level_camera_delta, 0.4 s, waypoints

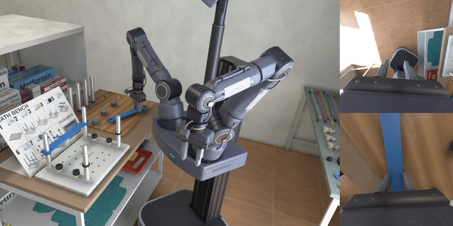R -147 860 1629, 0 100 0, -72 0 69, 37. L 115 554 722, 0 100 0, -83 0 55, 42. Base. Camera 1618, 4 47 88, 100 -8 0

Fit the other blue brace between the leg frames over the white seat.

R470390407499493501463 L500500499 B500500500
